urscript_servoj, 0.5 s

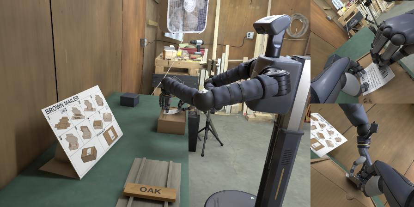R joints 56 29 -103 123 -37 -97 92, 491 -44 110, 77 -3 -64, 64 10 76, 0, tips 15 39 124, 20 54 125, 3 53 125, -12 48 120, -28 51 109. L joints 73 19 -79 76 93 -57 -33, 569 -38 95, 1 -4 -100, -14 99 -4, 25, tips 15 -29 124, 22 -71 127, 4 -68 126, -13 -68 122, -28 -69 109. Torso joints 693. Base. Camera 418 1314 579, 16 -94 -31, -98 -19 6
servoj([0.9795, 0.5084, -1.7974, 2.1452, -0.6510, -1.6990, 1.5975]) # right
rq_move(255) # right
set_thumb([0.015, 0.039, 0.124]) # right
set_index([0.020, 0.054, 0.125]) # right
set_middle([0.003, 0.053, 0.125]) # right
set_ring([-0.012, 0.048, 0.120]) # right
set_little([-0.028, 0.051, 0.109]) # right
servoj([1.2758, 0.3389, -1.3801, 1.3243, 1.6300, -0.9863, -0.5808]) # left
rq_move(188) # left
set_thumb([0.015, -0.029, 0.124]) # left
set_index([0.022, -0.071, 0.127]) # left
set_middle([0.004, -0.068, 0.126]) # left
set_ring([-0.013, -0.068, 0.122]) # left
set_little([-0.028, -0.069, 0.109]) # left
set_torso([0.693])
set_base([0.000, 0.000, 0.0000])

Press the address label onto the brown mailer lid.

servoj([0.9837, 0.5125, -1.7913, 2.1483, -0.6431, -1.6939, 1.5957]) # right
rq_move(173) # right
set_thumb([0.015, 0.019, 0.124]) # right
set_index([0.021, 0.066, 0.125]) # right
set_middle([0.004, 0.065, 0.126]) # right
set_ring([-0.012, 0.066, 0.121]) # right
set_little([-0.028, 0.068, 0.109]) # right
servoj([1.2740, 0.3195, -1.3976, 1.2968, 1.6215, -0.9986, -0.5782]) # left
rq_move(177) # left
set_thumb([0.015, -0.025, 0.125]) # left
set_index([0.021, -0.067, 0.125]) # left
set_middle([0.004, -0.071, 0.127]) # left
set_ring([-0.013, -0.067, 0.122]) # left
set_base([0.000, 0.000, -0.0003])
